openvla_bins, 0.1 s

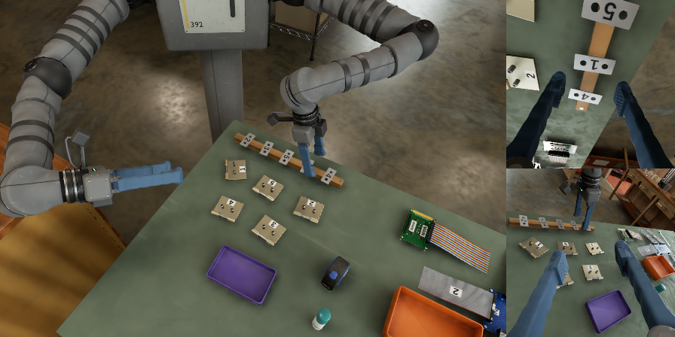R -175 9 699, 87 -13 48, 50 17 -85, 65. L 175 -21 956, 25 66 71, 45 -73 52, 67. Camera 826, 0 -58 -81

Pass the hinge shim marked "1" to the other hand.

128 128 128 135 133 126 133 128 131 132 128 128 128 137
